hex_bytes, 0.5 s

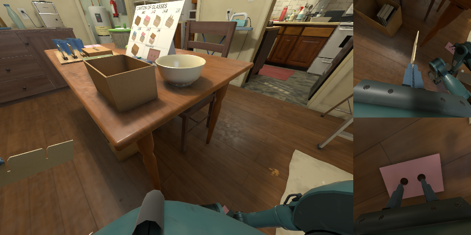R 317 905 117, 11 99 7, 54 0 -84, 46. L -395 235 129, 21 92 35, 86 0 -52, 2. Base. Head -9 40. Camera 961, 0 64 77, 100 0 0

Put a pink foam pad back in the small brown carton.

7E28238BB7DC7287F7944800800800800800800FF6800800800800800
